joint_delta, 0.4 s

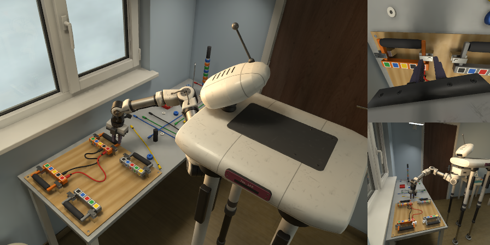R joints 49 107 -109 93 -76 66 116, 809 -50 105, 11 3 -99, -97 -23 -11, 24. Torso joints 580. Base. Camera -152 743 1155, 44 -67 -60, -80 -60 7

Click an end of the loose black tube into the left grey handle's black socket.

R674500518580506513203500 B500500500
